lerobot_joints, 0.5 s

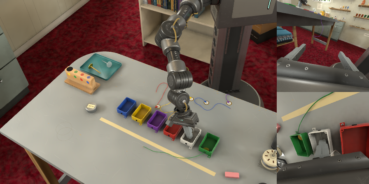R joints 94 38 -116 54 -51 21 -29, 706 -424 870, 30 20 -93, -54 -77 -34, 0. L joints 52 38 -99 69 -8 60 -143, 474 138 744, -14 -98 -13, -99 14 -3, 110. Torso joints 699. Camera 1514 -609 2062, -68 -2 -73, 7 99 -8
{"right_j1.pos": 93.9, "right_j2.pos": 38.4, "right_j3.pos": -116.0, "right_j4.pos": 53.7, "right_j5.pos": -50.6, "right_j6.pos": 21.3, "right_j7.pos": -29.3, "right_grip.pos": 0, "left_j1.pos": 51.7, "left_j2.pos": 38.2, "left_j3.pos": -98.7, "left_j4.pos": 69.0, "left_j5.pos": -7.7, "left_j6.pos": 60.0, "left_j7.pos": -142.5, "left_grip.pos": 100, "t1.pos": 698.6}

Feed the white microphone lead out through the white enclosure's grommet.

{"right_j1.pos": 93.8, "right_j2.pos": 38.4, "right_j3.pos": -115.9, "right_j4.pos": 53.4, "right_j5.pos": -50.3, "right_j6.pos": 20.8, "right_j7.pos": -29.1, "right_grip.pos": 0, "left_j1.pos": 51.7, "left_j2.pos": 38.2, "left_j3.pos": -98.7, "left_j4.pos": 69.0, "left_j5.pos": -7.7, "left_j6.pos": 60.0, "left_j7.pos": -142.5, "left_grip.pos": 100, "t1.pos": 698.6}
